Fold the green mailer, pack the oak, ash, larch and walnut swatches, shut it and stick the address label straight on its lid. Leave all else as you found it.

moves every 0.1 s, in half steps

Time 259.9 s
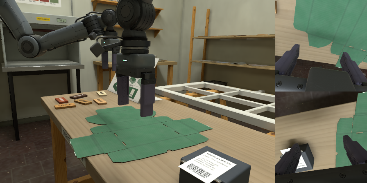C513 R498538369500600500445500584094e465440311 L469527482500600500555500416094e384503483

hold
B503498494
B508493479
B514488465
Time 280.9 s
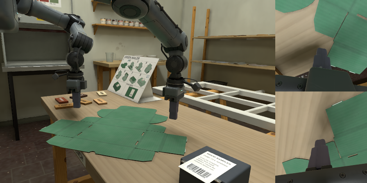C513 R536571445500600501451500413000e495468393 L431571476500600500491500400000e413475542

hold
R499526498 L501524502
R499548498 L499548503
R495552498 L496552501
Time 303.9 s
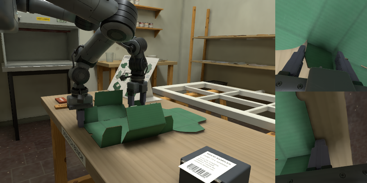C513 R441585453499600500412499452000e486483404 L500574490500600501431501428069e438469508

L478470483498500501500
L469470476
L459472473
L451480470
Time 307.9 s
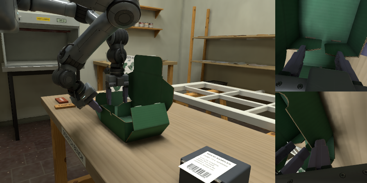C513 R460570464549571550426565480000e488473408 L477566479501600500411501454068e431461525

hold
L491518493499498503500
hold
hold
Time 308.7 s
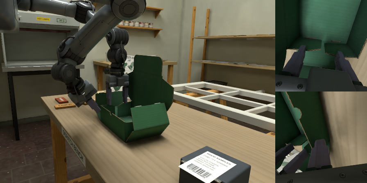C513 R459567455544577546428561466000e492465404 L477566479501600500412501452068e431461524

R517490407472464500540e534412428
R522496426478468500536e531434421
R522500437484470498500e526474382
R525498434484468498500e524500335
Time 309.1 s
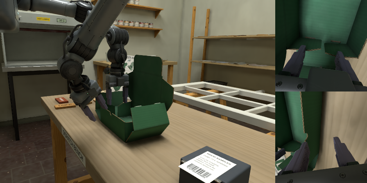C513 R465565435534585540444552436055e498452384 L477566479501600500412501452068e431461524

R530498423482464499500e505506313
R532498418480462499500e487500322
R540500411478456498500e465498327
R550500404477450496500e444502324
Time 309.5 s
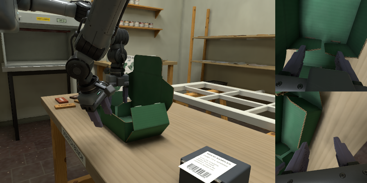C513 R473564418524591535466541415055e496452345 L477566479501600500412501452068e431461524

R557500401481446495500e422508333
R567500409484446493500e414516360
R572502411484446493500e420520392
R573502413484446493500e433518425
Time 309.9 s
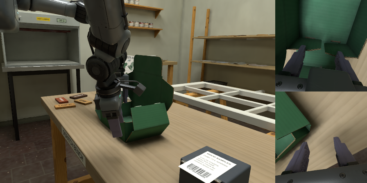C513 R488564398514594530506530405055e478455314 L477566479500600500412500452068e431461524

R580502427487448494500e462512464
R587504448490450496500e493504492
R592506493496462500500e530506531
R590508537501476502500e558502563
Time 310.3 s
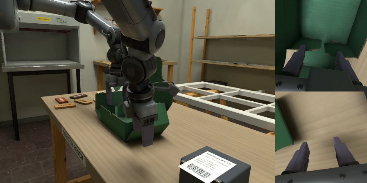C513 R507565388506596528540523411055e476457312 L477566479500600500412500452068e431461524

R583508557503484503500e560504573
R569506554506488504500e548506567
R525510557514494509500
R480510562522498513500
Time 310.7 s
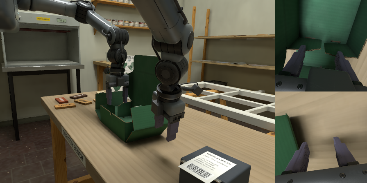C513 R521566401499594534547531417055e486459325 L477566479500600500412500452068e431461524

R457504560520500511500
R458496558514500507500
R462490556508500503500
R463488554
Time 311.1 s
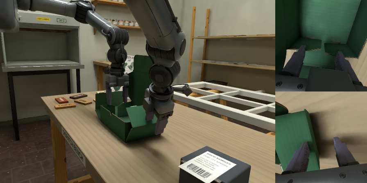C513 R513566414494589545545543421055e488461328 L477566479500600500412500452068e431461524

R464492551
R466496548e516498530
R468504543
R474510538
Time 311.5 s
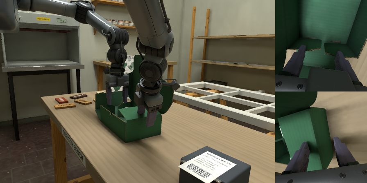C513 R507564426494589545545542421055e491462334 L477566479500600500412500452068e431461524

R481518529495504487500
R490522523488508470500
R499526518484508465500
R505532513483506468500
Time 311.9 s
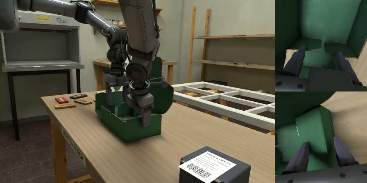C513 R505569432511592538548528417055e494465341 L477566479500600500412500452068e431461524

R509534507481504469500
R514532503480502471500
R519528494484502476500
R520522485488502481485
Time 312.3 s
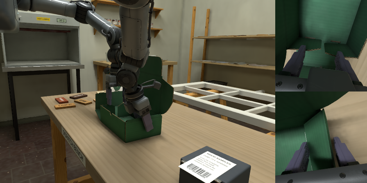C513 R509575433531592525550507413055e496468352 L477566479500600500412500452068e431461524

R515514483491500489500
R507506486496500495460
R503502490499500498460
R501502491500500500460
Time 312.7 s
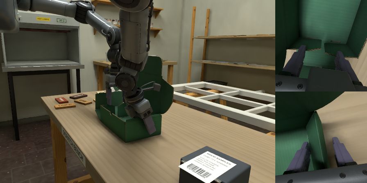C513 R511577431536591523550502413044e496469353 L477566479501600500412500452068e431461524

R501502491498502501467
hold
hold
hold
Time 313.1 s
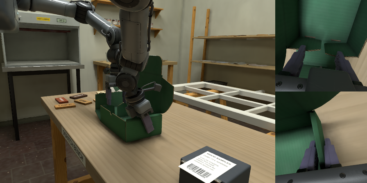C513 R511577430536591522549502413017e496469353 L477566479500600500412500452068e431461524

R496500500
R496502500
R496512500 L493512499
R496522501 L493508499
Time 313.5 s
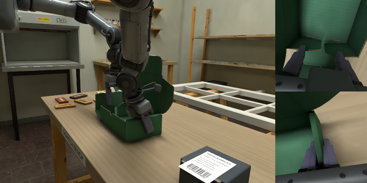C513 R511577430536591522550501413015e496470353 L477566479500600500412500452068e431461524

R494526502 L491506499
R494534502
R494540500
R492538501
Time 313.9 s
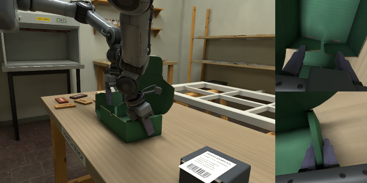C513 R512580430536591521549501413015e496471354 L477566478500600500412500452068e431461524

R492538501
R493538503
R493536503
hold
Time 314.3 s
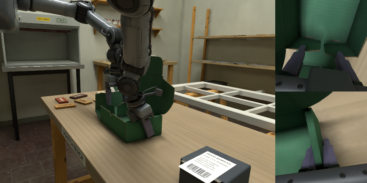C513 R512581430534592520549501413014e496472355 L477566478500600500412500452069e431461525

hold
R493522503e499506503 L494478500501502502486
R493514503 L494448502500506500500
R493512505 L494420511501514497500
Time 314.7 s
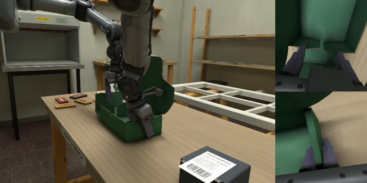C513 R512581430534592520549501413014e496471356 L477560478500600500411500454068e431457526

L484410519503524497500
L468430534504540494500e469434541
R494510502504500494500 L454460551506554489500e454448553
L450484559506562489500
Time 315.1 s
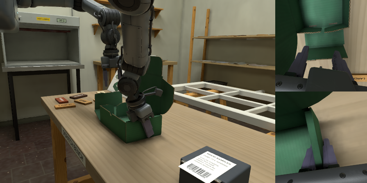C513 R512581430534592520550501413014e496471356 L471545486507600502402507482055e424444535

L454496562506564489500
R494512502 L458506562506562489500
L458514562504562490500
L462520561504562490500
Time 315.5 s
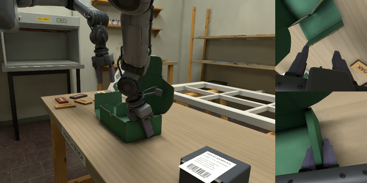C513 R511581430534592520550501413014e496470356 L462546499517599501406516530055e409442549

L467526557506562489500e428504546
L476546538504562488500
L488566518501562487500e454556529
L500578500499556487500
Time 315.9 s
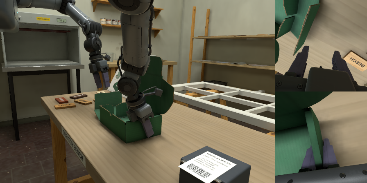C513 R511581430533592520550501413014e496470356 L457553508524597495428521566055e395448557

L509578484497544486500e487566505
L523554461487526484500e486566503
L533524442479508485500
L537504436480500489500
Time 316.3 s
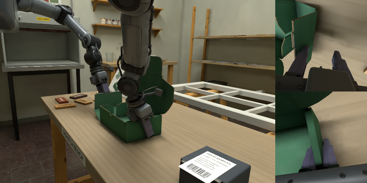C513 R511581430534592520550501413014e496471356 L462567500533592480451535580054e393461557

L537494436486500491500
L532490440491500495500
L530488445
L529492448
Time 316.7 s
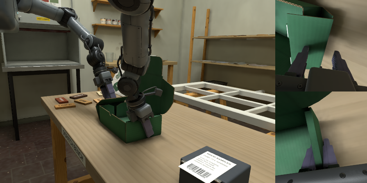C513 R511581430533592520550501413014e496471356 L469565488537589473453542577055e401464553

L527496448e548502470
L523504454
L521510461502500499500
L517518474516496498500
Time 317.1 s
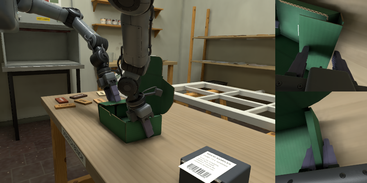C513 R511581430533592520550501413014e496471356 L476565477537589474453542577055e410466547

L515522483533492497500
L516528491538492498500
L518532501539494500500
L514534509538496502500
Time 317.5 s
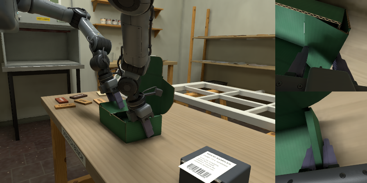C513 R511581430533592520550501413014e496471356 L480571475539592499449522583055e424468533

L510532515534498504500
L502528527529498503500
L497520531525498503485
L494512524e511500480
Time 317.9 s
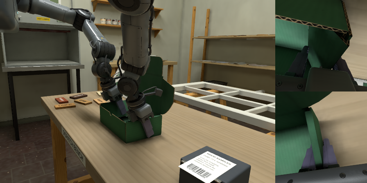C513 R511581430534592520549501413014e496471356 L482576479537591520448503585055e431471522

L491508514504500500460
L491504510502500499460
L494502507503500501460
L495502509503500501469
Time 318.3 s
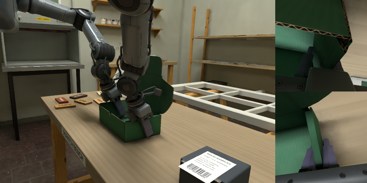C513 R511581431533592521550502413014e496471356 L481577480537590521448502585028e431470521

L495500509
hold
hold
hold
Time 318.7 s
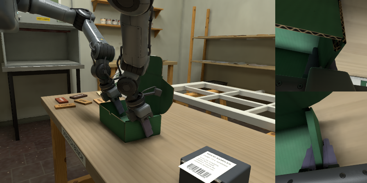C513 R511581431533592521550502413014e496471356 L481577481537590521448501585016e431470522

L497502499
L497512499501500502495
L497522499
L497528497
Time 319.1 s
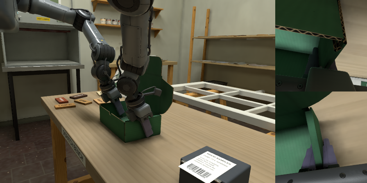C513 R511581431534592520549501413014e496471356 L481578481537590521448501585015e431471522

L497534497
R500516496 L496538495
R500522496 L498538494
R500526496 L499536496
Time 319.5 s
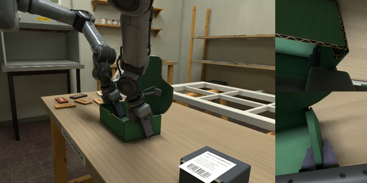C513 R511581431533592520549501413014e496471356 L481581481534592521448500585014e431473521

R500530496 L500536496
hold
hold
hold
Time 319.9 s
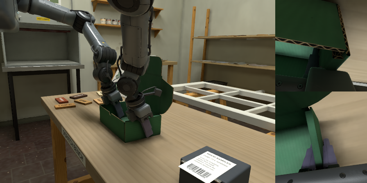C513 R511581431533592520549501413014e496471356 L481582481533592520448500585014e431473521

hold
hold
hold
R497502497500500500500 L497502497500500500500
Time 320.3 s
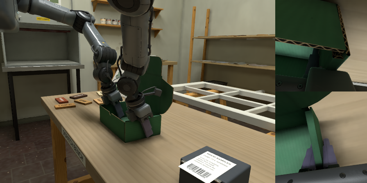C513 R511581431533592520549501413014e496471356 L481582481533592520448500585014e431473521

hold
R499502498
hold
R499500498500500500500 L499500498500500500500
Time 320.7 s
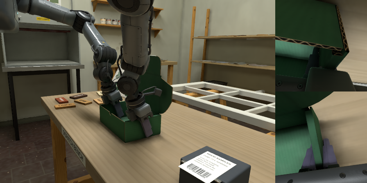C513 R510581430532593520550501413014e496471356 L480581481532593519448500585014e431473522

hold
hold
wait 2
R501508502501500497510 L500502500500500500510
R503524501504500494506 L500502500500500500506
